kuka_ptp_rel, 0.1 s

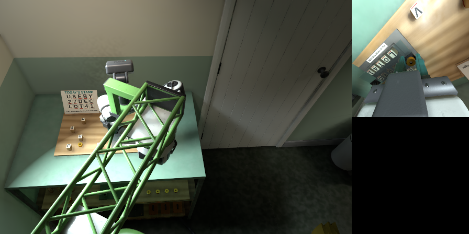R joints -6 80 -110 128 70 -81 -42, 516 366 86, 0 0 -100, 1 100 0, 29. Torso joints 499. Base. Camera -98 -224 1266, 57 21 -79, 41 -91 6

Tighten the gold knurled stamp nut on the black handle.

PTP_REL {A1 0.01, A2 -0.73, A3 0.48, A4 -0.28, A5 -0.14, A6 -0.78, A7 5.92}
GRIP(15.8)
